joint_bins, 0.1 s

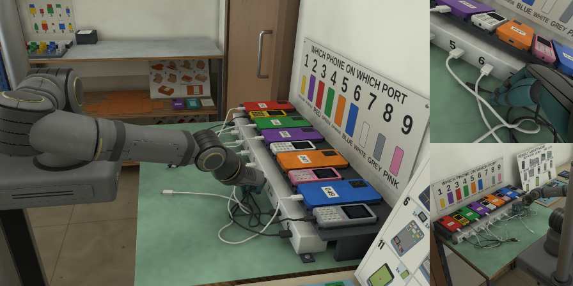R joints 93 79 74 113 106 -30 -162, 479 -117 13, 1 39 -92, 100 -1 0, 0, tips 13 35 106, 19 39 105, 5 37 53. Torso joints 567. Base. Camera 297 -776 502, 14 88 -46, 99 -15 1

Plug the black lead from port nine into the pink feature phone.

129 125 128 129 125 128 129 0 128 128 128 128 128 128 128 128 128 128 128 128 128
